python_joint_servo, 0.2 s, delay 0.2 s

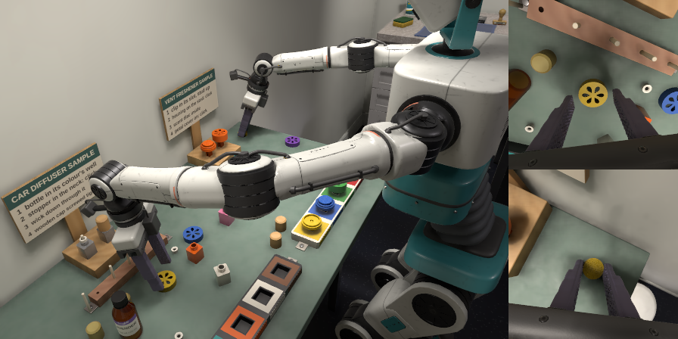R joints 81 2 -88 30 -98 64 6, 705 -79 820, 30 12 -95, 39 -92 0, 33. L joints 99 64 -118 59 -71 85 -153, 448 541 840, -15 -11 -98, 57 -82 0, 64. Torso joints 329. Base. Camera -109 881 1538, 51 -64 -58, -80 -60 -5
right.servo_j([1.408, 0.040, -1.536, 0.526, -1.711, 1.116, 0.100])
right.gripper.move(0.033)
left.servo_j([1.721, 1.117, -2.053, 1.036, -1.245, 1.476, -2.678])
left.gripper.move(0.064)
torso.move(0.329)
base.move(0.000, 0.000, 0.000)

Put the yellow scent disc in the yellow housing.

right.servo_j([1.418, 0.054, -1.536, 0.555, -1.712, 1.127, 0.111])
right.gripper.move(0.027)
